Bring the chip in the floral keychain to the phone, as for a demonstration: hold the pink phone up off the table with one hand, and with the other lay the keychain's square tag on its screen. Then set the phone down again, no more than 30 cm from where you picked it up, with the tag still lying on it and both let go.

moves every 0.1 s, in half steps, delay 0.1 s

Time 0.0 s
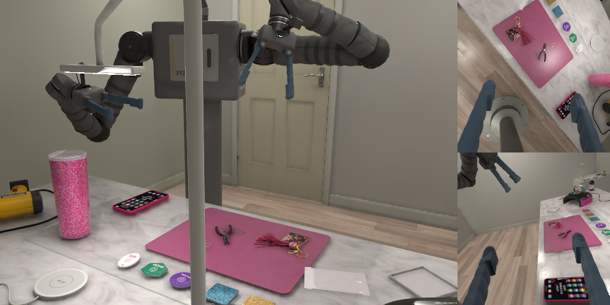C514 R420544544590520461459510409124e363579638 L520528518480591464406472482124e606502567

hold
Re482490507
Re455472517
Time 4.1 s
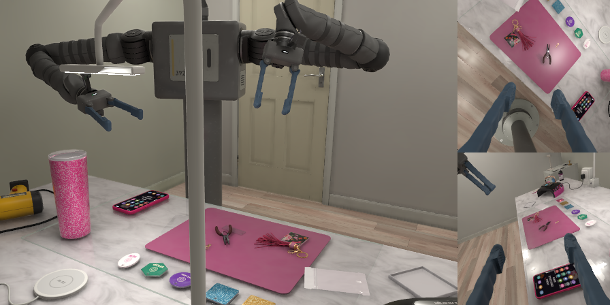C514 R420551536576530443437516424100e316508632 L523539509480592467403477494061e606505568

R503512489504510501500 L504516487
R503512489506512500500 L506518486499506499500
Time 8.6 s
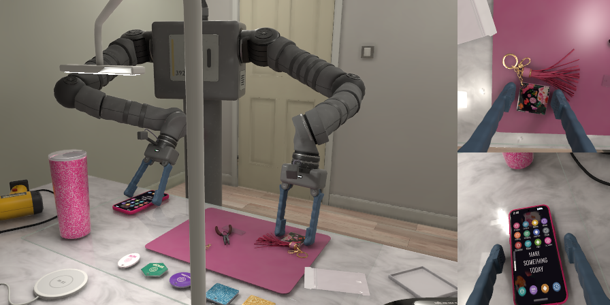C514 R431608524466579449416500555100e373533558 L534609466487598483420500560061e583530548

hold
hold
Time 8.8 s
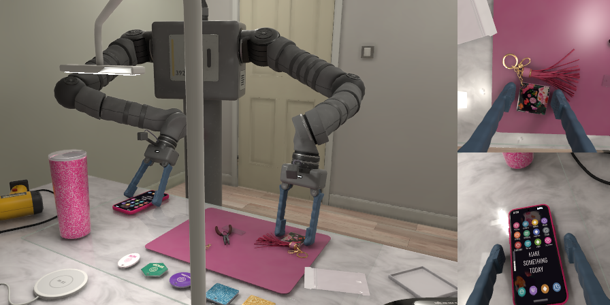C514 R431608524466579449416500555100e373533558 L534609466487598483420500560061e583530548

hold
hold
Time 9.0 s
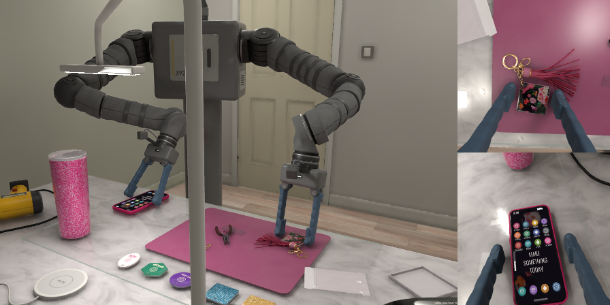C514 R431608525466579449416500555100e373533558 L534609466487598483420500560061e583530548

hold
L500506500501502499500
R500502500500500500460 L500512500501502499485
R500502500500500500460 L500514500
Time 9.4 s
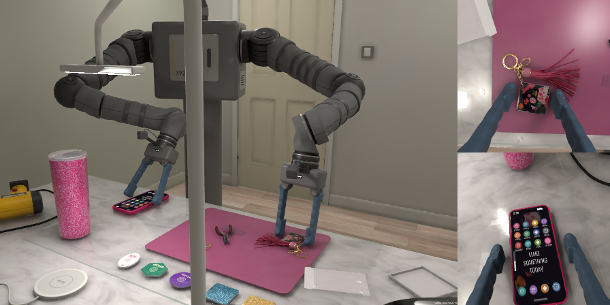C514 R431608525466579449416500555100e373533558 L534609466487598483420500560061e583530548

R500502500500500500460
R501500499500500500460
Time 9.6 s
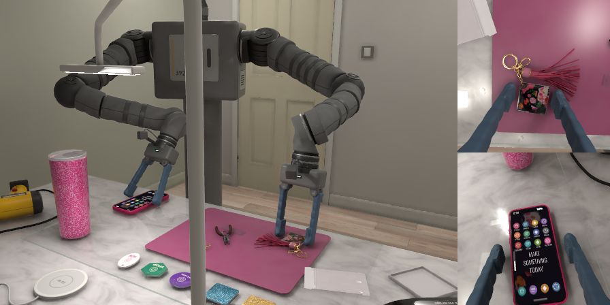C514 R430608525466579449416500555099e373533558 L534609466488598484420500560061e583530548

R501500499500500500460
R501500499500500500490
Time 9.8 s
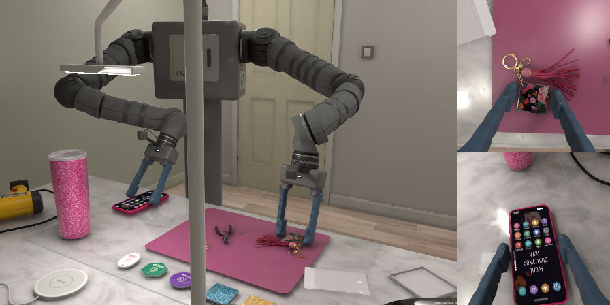C514 R431608525466579449416500555080e373533558 L534609465488598484420500560049e583530547

R499500499500500500490
R499500499500500500490 L499514501500500500496
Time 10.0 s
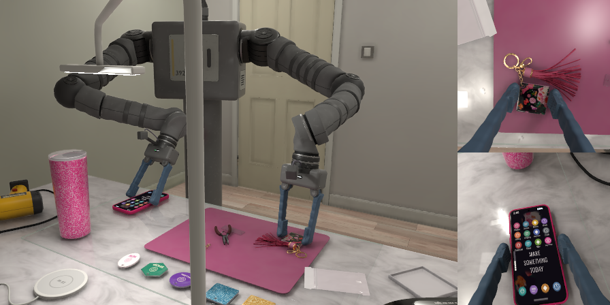C514 R431608525466579449416500555080e373533558 L534609465488598484420500560049e583530547

hold
hold
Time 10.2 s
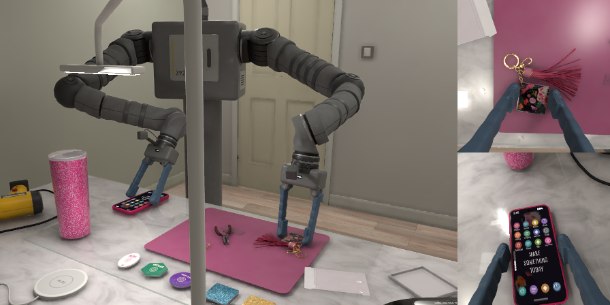C514 R430608524466579449416500555080e373533558 L534609465488598484420500560049e583530547

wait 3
R501492499 L499502501
R501482499500498500500 L497486503
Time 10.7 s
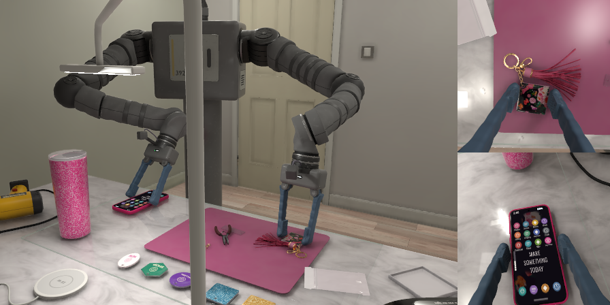C514 R430608524466579449416500555080e373533558 L534609465488598484420500560049e583530547

R504464496500492500500 L493456501500504500500
R507448493500484500500 L486424500500506500500
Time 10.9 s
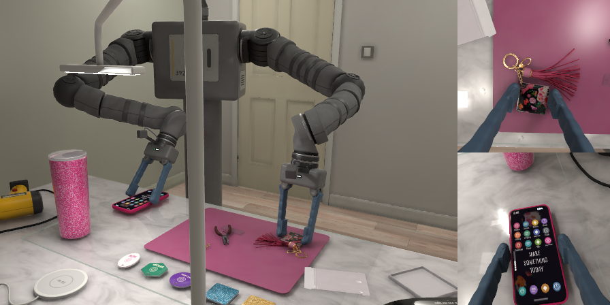C514 R431606524467579449416500554080e372532558 L534608466488598484420500560049e583530548

R513438484500474500500 L473400499500510500500
R518436479500466500500 L455390500500512500500
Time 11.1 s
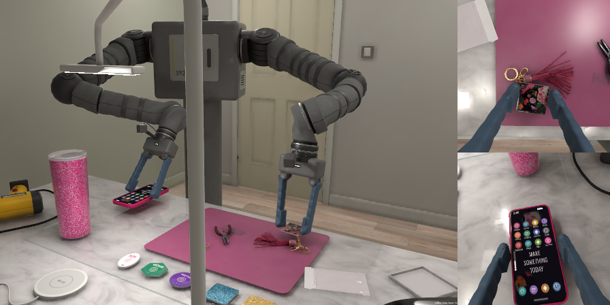C514 R431602524470579447413500549080e371530558 L533601466487598484422500562049e584527547

R524440470500460500500 L435392500501514499500
R527446465500458500500 L421400500503514500500
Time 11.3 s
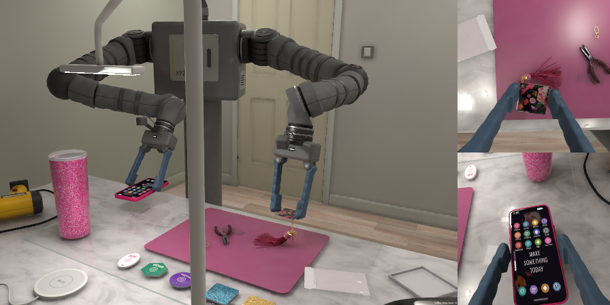C514 R433596521476579444408500539080e368526558 L528590466487598484424501565049e584523546

R532452459499458499500 L404416500503514500500
R535458456499458499500 L394430502500514500500
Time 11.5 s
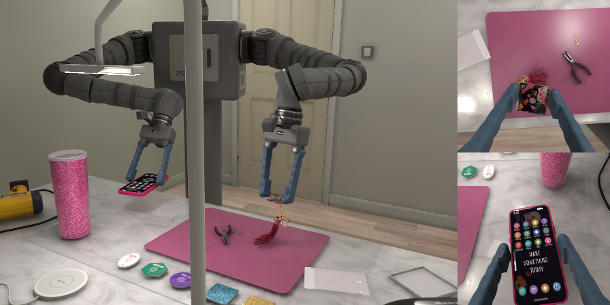C514 R436590517485579441403500524080e364521558 L519580466486598485428500569049e580518540

R538464453499458499500 L383444505500516500500
R539468449500458500500 L377458508500516500500
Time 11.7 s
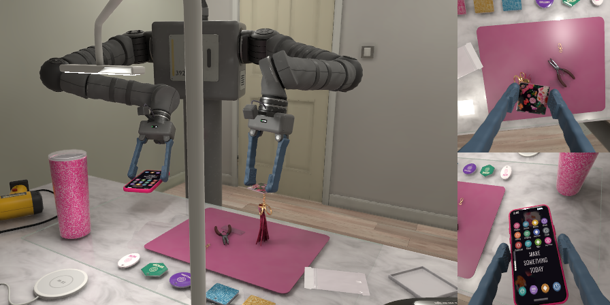C514 R440587513493579439401500511080e363518558 L508575466486598486431500573049e575516536

R542474449500458500500 L373470509500514500500
R542476449499458499500 L371482511499514501500
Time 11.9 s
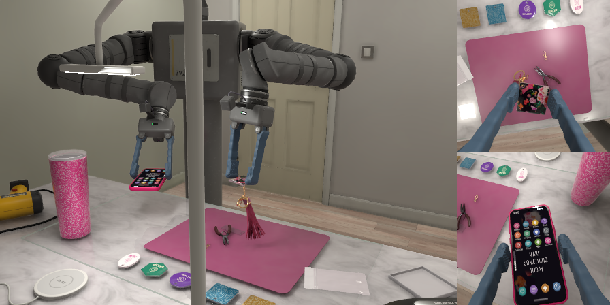C514 R442585509499579439400500501080e362517559 L500572467485598487434500575049e571516534

R542480449499458499500 L373492515499514501500
R541484447499458499500 L378500518500516503500
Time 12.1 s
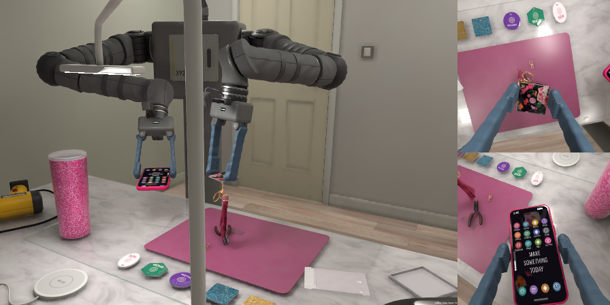C514 R446583505507579439401500488080e361515558 L488571468485598487437500578049e564515530

R542486446499458499500 L394508522501514501500e429514478
R542488449499458499500 L415514523500514500500
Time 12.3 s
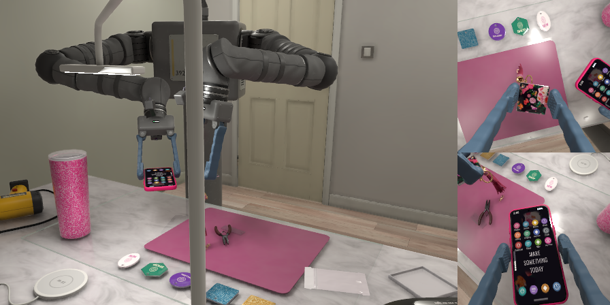C514 R451582499517579441404500472080e361513558 L475571470483598488442500581049e554515526

R538492456500458500500 L441514520500510500500
R531494463500462500500 L463512514499508501500
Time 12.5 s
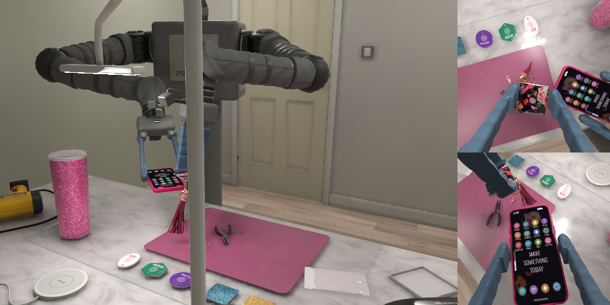C514 R454581495523579443407500463080e361512558 L470572472483598489444500583049e551516526

R521496473499470499500 L483506509
R514496483499480499500 L493502504
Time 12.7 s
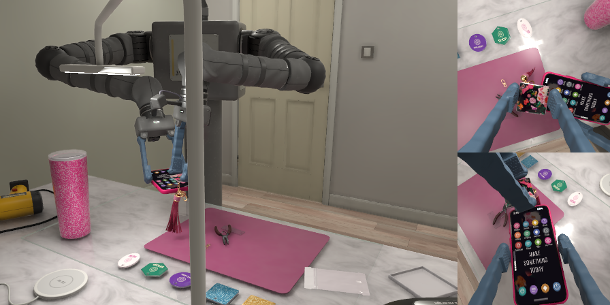C514 R457581492531579447413500450080e362510557 L467573473483598489446500584049e548518525

R507498493499488499500
L500500500
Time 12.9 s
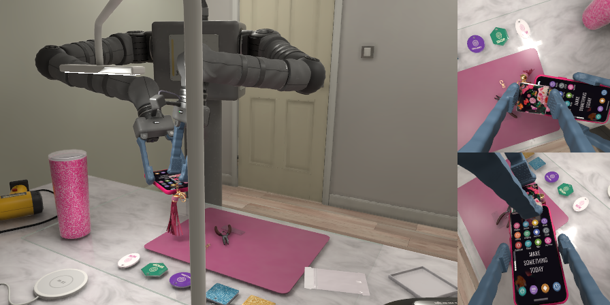C514 R458580491533579448416500446080e362510557 L467573473482598489446500584049e548518525

hold
hold
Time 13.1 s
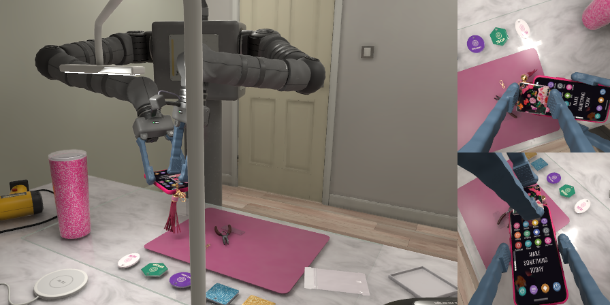C514 R458580491534579448416500445080e361510558 L467573473482598489446500584049e548518525

hold
L497508506
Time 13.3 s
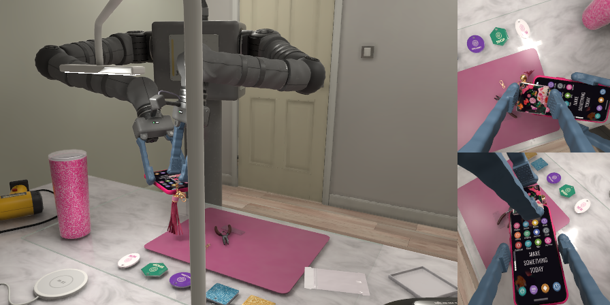C514 R458580491534579448416500446080e361510558 L467573473482598489446500584049e548518525

L493518513
L487526521
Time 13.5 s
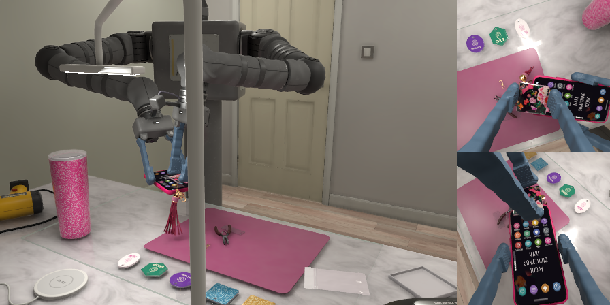C514 R458581491534579448416500446080e361510558 L466574474482598489446500584049e548518525

L483526526
R500498500 L483520526
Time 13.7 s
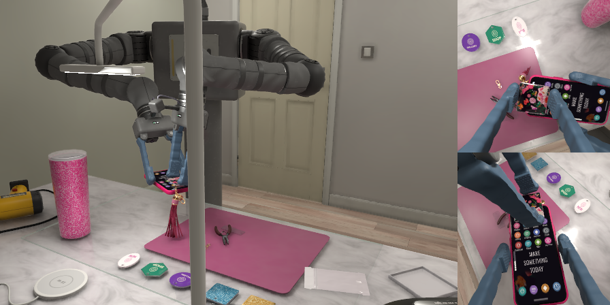C514 R458581491534579448416500446080e361510558 L465577476483598489446500584049e548520526

L486514523
L489508517
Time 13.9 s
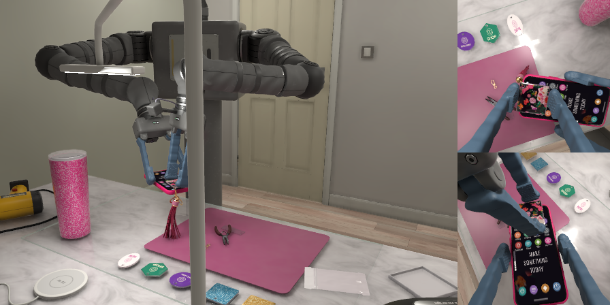C514 R458581491534579448416500446080e361510558 L464578478483598489446500584049e548521526

L492506511
hold
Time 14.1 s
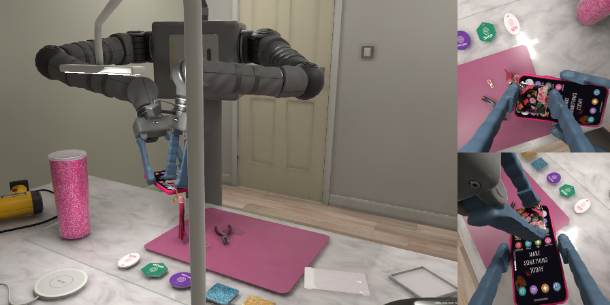C514 R458580491534579448416500446080e361510557 L463579479482598489446500584049e548521526

hold
hold
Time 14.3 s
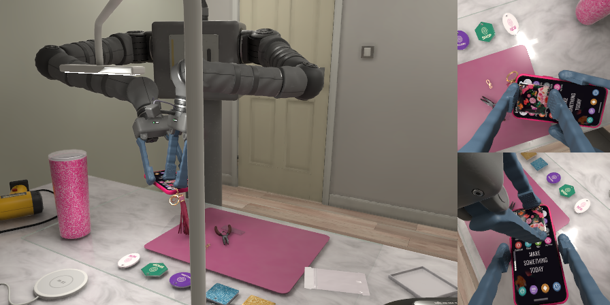C514 R458581491534579448416500446080e361510557 L463579480483598489446500584049e548522526

L499500501501500499510
hold
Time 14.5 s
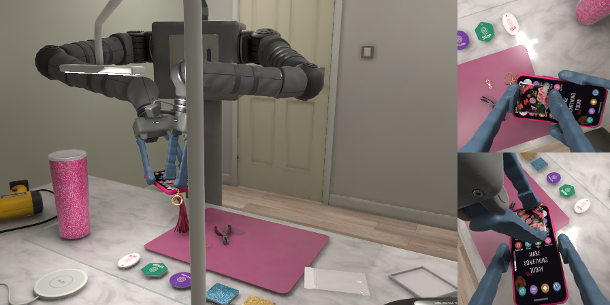C514 R458581491534579448416500446080e361510557 L463579480483598489446500584049e548522526

L500500500500500500500
hold
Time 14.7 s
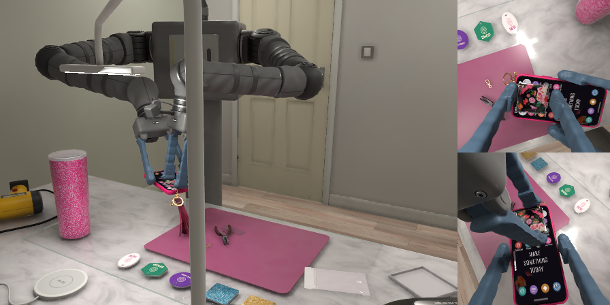C514 R458581491534579448416500446080e361510557 L462579480483598489446500584059e547521526

hold
L503488500
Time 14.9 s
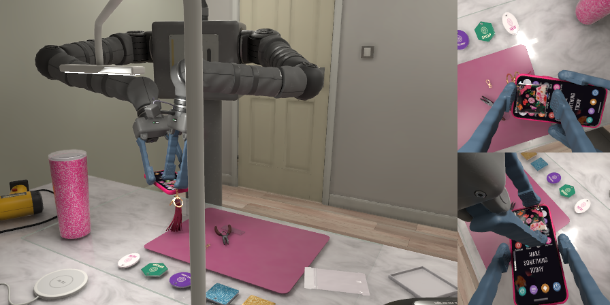C514 R458580491534579448416500446080e361510557 L463579480483598489446500584059e547522526

L508472500
L528448506496500504500
